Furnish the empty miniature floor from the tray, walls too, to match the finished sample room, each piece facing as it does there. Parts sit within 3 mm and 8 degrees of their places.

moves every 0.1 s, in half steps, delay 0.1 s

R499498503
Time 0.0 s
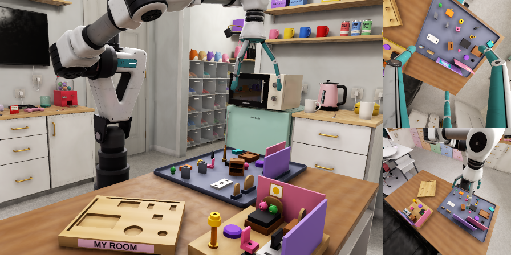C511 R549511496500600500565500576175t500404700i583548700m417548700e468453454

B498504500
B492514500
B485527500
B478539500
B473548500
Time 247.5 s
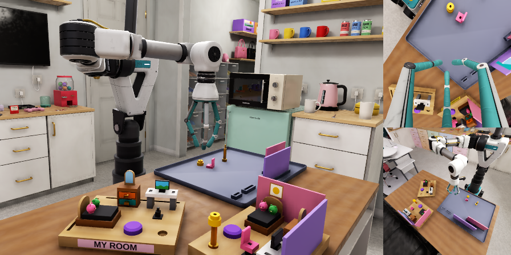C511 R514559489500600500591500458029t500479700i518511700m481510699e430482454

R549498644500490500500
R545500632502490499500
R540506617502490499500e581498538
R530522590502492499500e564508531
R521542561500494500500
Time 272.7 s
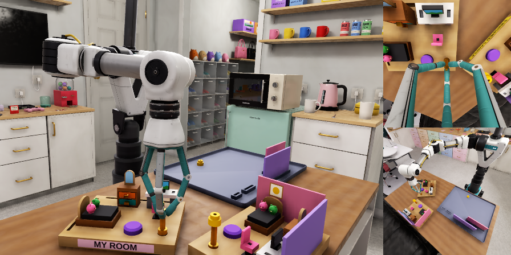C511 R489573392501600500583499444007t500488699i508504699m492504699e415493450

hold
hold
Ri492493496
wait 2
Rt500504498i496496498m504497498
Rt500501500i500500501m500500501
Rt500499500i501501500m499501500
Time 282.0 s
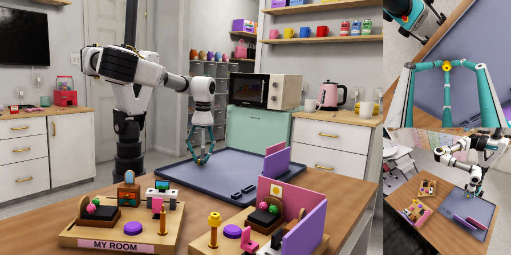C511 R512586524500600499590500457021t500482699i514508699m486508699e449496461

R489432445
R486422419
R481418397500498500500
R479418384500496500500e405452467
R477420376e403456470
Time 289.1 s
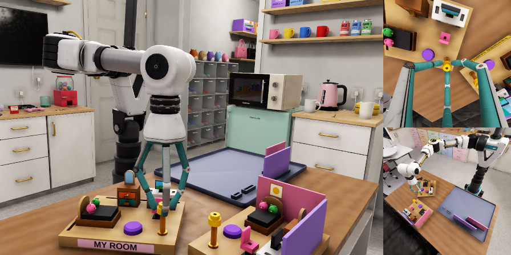C511 R489571392500600500594500467025t500480698i516510699m484510699e416491450

Ri504502500m497502500
R499494503t500499500m497501500
R499488503t500499501
R500478504m498500500
R505456509
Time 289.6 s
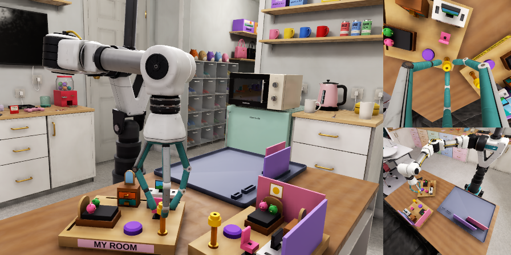C511 R489570392500600500594500467034t500477699i520512699m480512699e416490450

R511436517500502500500
R529424537500504500500
R548428561500508500500
R570446585500510500500e531474506
R586464602500510500500
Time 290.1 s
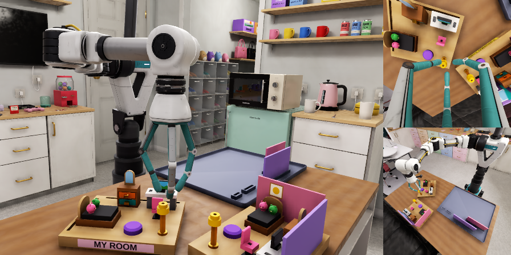C511 R494559398500600500593499464034t500476699i520512699m479512699e417486451

R593482611501510502500
R598490616500510500500
R597496618502512499500e559496514
R597498618502512499500e566496517
R597496618502512499500e572494521
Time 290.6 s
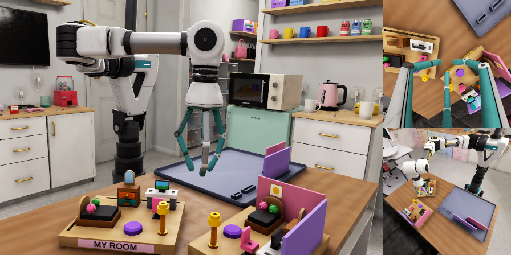C511 R512556419500600500590500457034t500477699i520512699m479512699e427483453

R599496617500510500500e575496526
R599498617500510500500e581500529
R597498618500510500500e581500534
R597498618500512500500e589504539
R597498618502512499500e589504543
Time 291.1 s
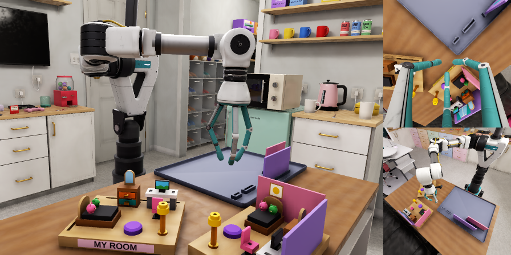C511 R532556441500600500587500451034t500477699i520512699m479512699e443482459

R599498617502510499500e593502550
R599498617500510500500e595502558
R599496617500510500500e594502566
R599496617499512498500e597504571
R597496618499512498500e599506579
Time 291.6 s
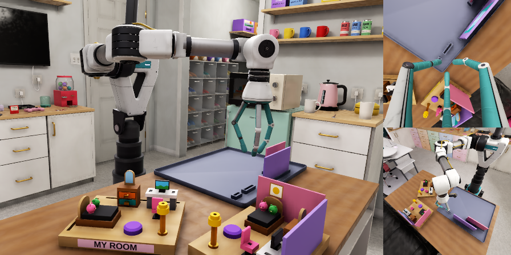C511 R554556466500600500583501444034t500477699i520512699m479512699e462482470

R597498618499512498500e597506589
R596498617500510500500e596510600
R593498611500510500500e592510610
R580498600500510500500e580514604
R567498582499510498500e568510593
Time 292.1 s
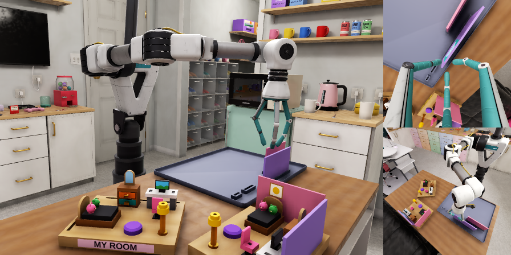C511 R571556485499600500579501438034t500477699i520512699m479512699e480483489

R544498558
R528498535
R511506517
R504512507
R500520504
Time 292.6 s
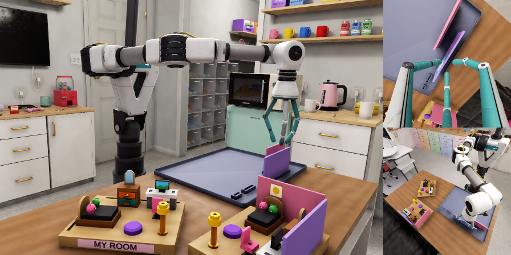C511 R579556494500600500576500435034t500477699i520512699m479512699e486484497

R499522503
R497518504
R497510504
R497504504
hold
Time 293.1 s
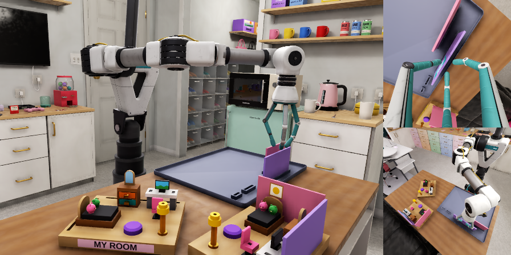C511 R579560494500600500576500436034t500477699i520512699m479512699e486486497

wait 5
R497500504
hold
R497500504500502500500
hold
hold
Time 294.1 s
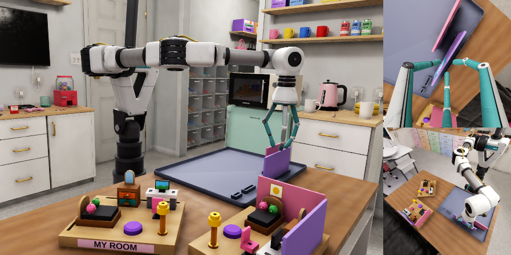C511 R579560494500600500576500435034t500477699i520512699m479512699e486486496

R499498503500500500500
hold
Rt500502500i499499500m502499500
R497504504t500503499i497498499m503498499
R497512504t500508498i491495498m509495498
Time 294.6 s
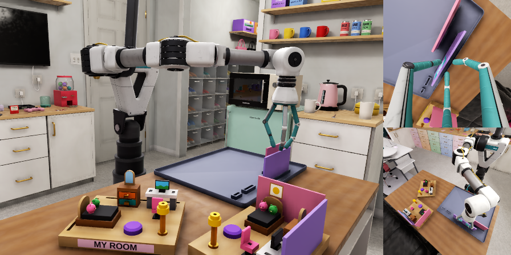C511 R579561494500600500576500435031t500478699i519511699m481511699e486486497

R498526501t500501500i499500500m501500500
R498536501t500503499i496498499m504498499
R498536501t500496502i504502502m496502502
R499526503t500497501
Rt500497501
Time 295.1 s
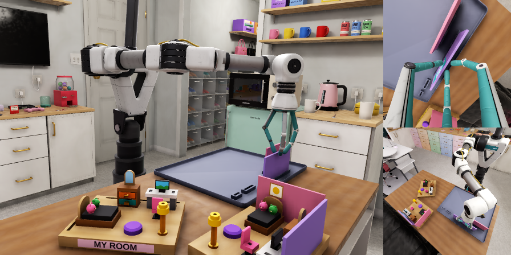C511 R579567494500600500576500435027t500479700i517510699m483510699e486490496

R497506504
hold
hold
hold
Rt500503500i497498500m503499500
Rt500505500i495497500m505497500
